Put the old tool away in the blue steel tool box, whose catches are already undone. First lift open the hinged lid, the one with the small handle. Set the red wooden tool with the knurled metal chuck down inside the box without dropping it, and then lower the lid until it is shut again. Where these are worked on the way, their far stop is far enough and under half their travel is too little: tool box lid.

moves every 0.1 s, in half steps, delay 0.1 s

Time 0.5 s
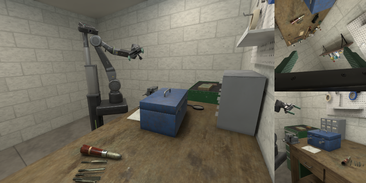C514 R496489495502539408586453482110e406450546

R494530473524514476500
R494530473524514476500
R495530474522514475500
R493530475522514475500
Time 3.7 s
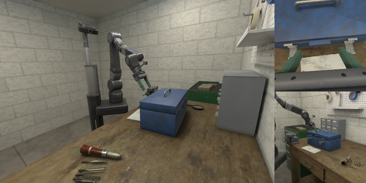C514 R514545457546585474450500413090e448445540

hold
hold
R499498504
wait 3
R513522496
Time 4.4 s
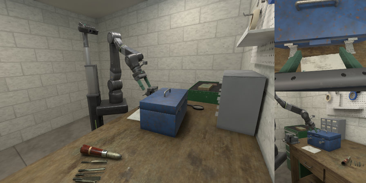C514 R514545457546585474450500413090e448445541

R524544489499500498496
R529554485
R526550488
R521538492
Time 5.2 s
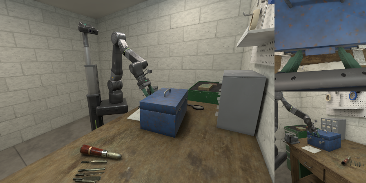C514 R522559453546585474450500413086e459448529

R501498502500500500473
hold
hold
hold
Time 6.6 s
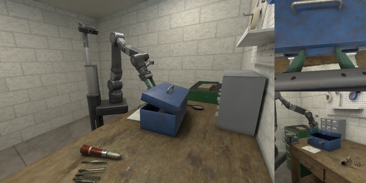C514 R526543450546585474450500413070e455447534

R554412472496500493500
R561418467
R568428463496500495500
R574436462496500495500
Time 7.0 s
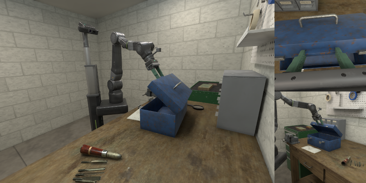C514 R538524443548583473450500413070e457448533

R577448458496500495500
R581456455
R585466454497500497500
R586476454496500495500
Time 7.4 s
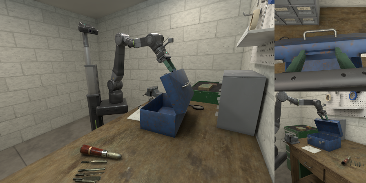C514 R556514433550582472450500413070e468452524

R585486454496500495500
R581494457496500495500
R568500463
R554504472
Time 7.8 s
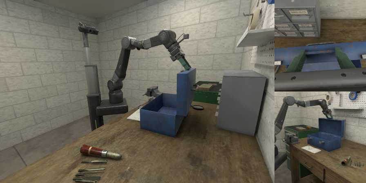C514 R574512423552580471450500413070e483461513

R539504478496500495500
R532504482
R522502489
R516502491499500496520
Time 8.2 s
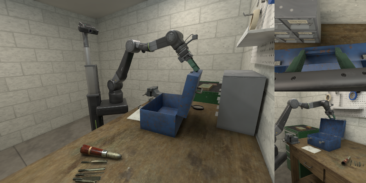C514 R583514418552580470450500413070e491468507

R509500495
hold
R499494502
hold
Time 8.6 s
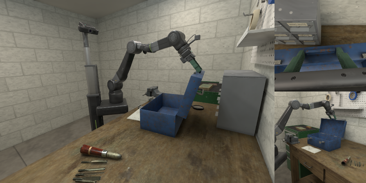C514 R585514417553579470450500413087e494470506

hold
hold
hold
hold
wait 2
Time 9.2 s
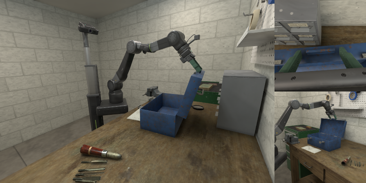C514 R585514417553579470451500413090e493470506

R494498502
hold
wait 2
R477478507
R453466510500498500500
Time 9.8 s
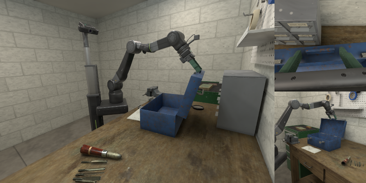C514 R585514417554579470451500413090e493470506

R428482496500496500500
R414516475501496502500
R410534464501496504500
R410540464501494504500
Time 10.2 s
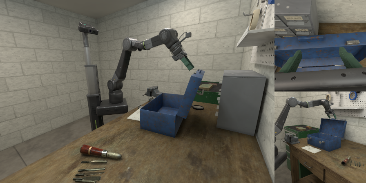C514 R571512415554579471452500412090e484464507

R410542464501494504500
R412542461501496504500
R413542461501496504500
R412542463501496502500
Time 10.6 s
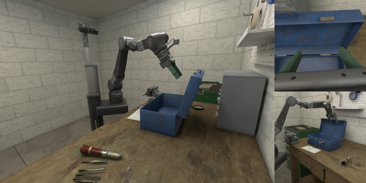C514 R551522406553581474456500410090e476462503

R412542463501494502500
R412542463501494504490
R413544461503496503500
R413542461501496504479
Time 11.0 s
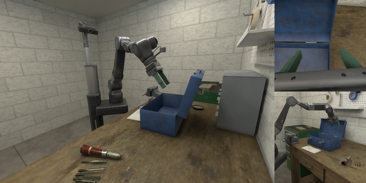C514 R530533397552582477460500408090e468464495

R414542463501494504500
R414542463501494504481
R413542461501496502500
R412542463501496502490
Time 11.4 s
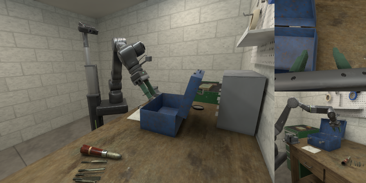C514 R513541389551584480464500407059e464467489

R414542463501496504500
R414544463501496504500
R414542463501494502500
R414542463501494502500
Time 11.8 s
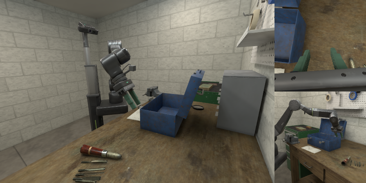C514 R494551380550585483467500406049e457473479

R414542463499496504500
R416544462499496504500
R416542462501494504500
R413542461
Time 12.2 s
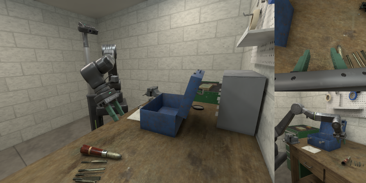C514 R475561371549586485471500404049e449481469

R414542463501496502500
R418542464499494504500
R430536468
R447526476501498502500
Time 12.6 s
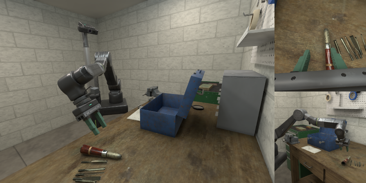C514 R455570362548587488475500403049e441494459

R472514490
hold
R503498503
hold
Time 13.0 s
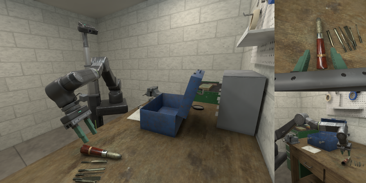C514 R448575359547587489476501403049e437501455

hold
hold
R503498503
R507498502
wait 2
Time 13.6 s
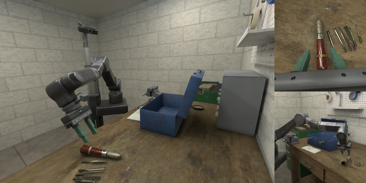C514 R448574359547587488476500403049e437501455

hold
R520516498
R540536494
R553548491
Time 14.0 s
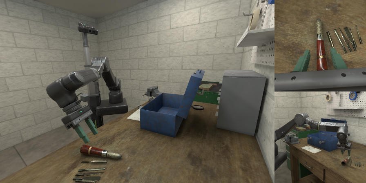C514 R450576358547587488476500403049e438501455

R551550489498502501500
R541546492
R528536496
R520528498
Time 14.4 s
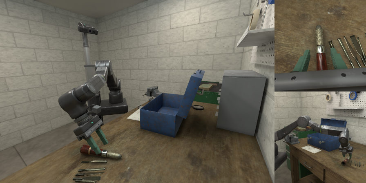C514 R460587356547587488475500403049e443507452

R515520500
R506510500
R502502501
hold
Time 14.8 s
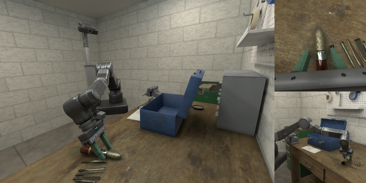C514 R463592355547587488475500403049e445510451

R501498502500500500463
hold
R501500502
hold
hold
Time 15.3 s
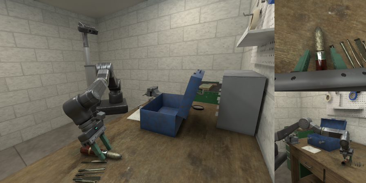C514 R463592355547587488475500403038e445510451

hold
hold
hold
R501476504
R504454505
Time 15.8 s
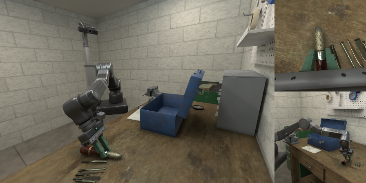C514 R463592355547587488475500403025e445510451

R509430516500506500500
R517420528500516500500
R528426546500526500500
R536444558500532500500
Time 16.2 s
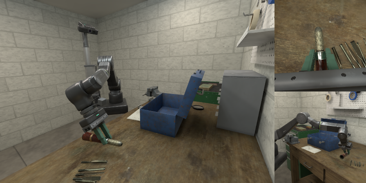C514 R466577359546587484467500406025e446499456

R540454563501534502500
R540456565501536502500
R540458565500536500500
R538460566500536500500
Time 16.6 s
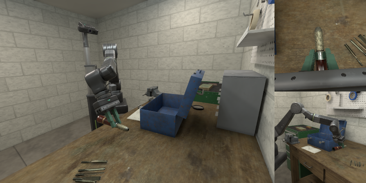C514 R474567372540587472442500418025e451479472

R540464563500536500500
R545466560500534500500
R549470559500534500500
R549476559500536500500
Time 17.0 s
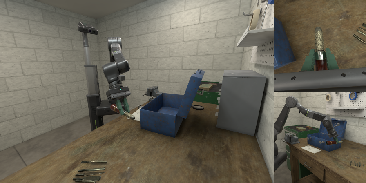C514 R483559386531587462423500437025e457466489

R552480558502536499500
R554482555502536499500
R556486555499538498500
R558490554499538498500
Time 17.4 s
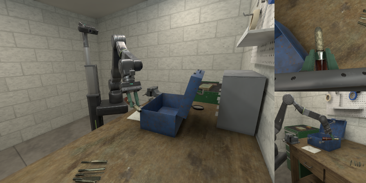C514 R496555399517587455407500464025e464458503

R559492553500536500500
R561494553500536500500
R563494552499536498500
R563496552499538498500
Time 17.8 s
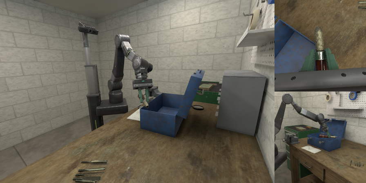C514 R508554409506587452401500487025e469457509

R563498550500538500500
R565500550500536500500
R565502550499536498500
R567502551499536498500
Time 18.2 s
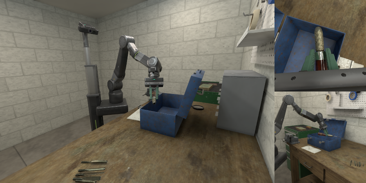C514 R523554420492587452401500515025e478459513

R567504551502536499500
R567504549502536499500
R558506541500532500500
R545504533500524500500
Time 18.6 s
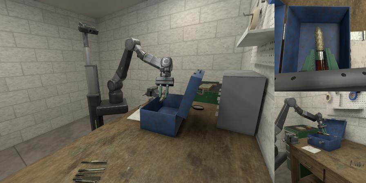C514 R538556431480588456409500542025e489464514

R525500520499512498500
R505498509499504498500
R496498501
hold
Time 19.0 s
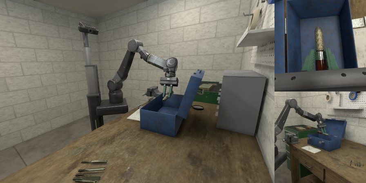C514 R543556434476588458413500549025e495467515

R498502501
R496524501
R496550501
R496572501
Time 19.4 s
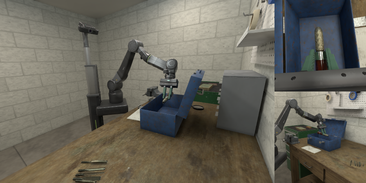C514 R543560434476588458413500549025e496467514

R498582501
R496588501
R496584501
R496568501
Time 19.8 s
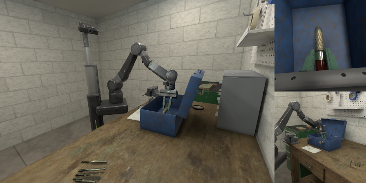C514 R542582433476588458413500549025e503476509

R498550501
R499532502
R499520502500500500524
R499508502
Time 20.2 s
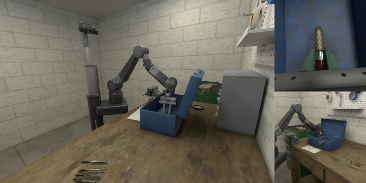C514 R542590433476588458413500549025e506479507

R498500501
hold
hold
hold
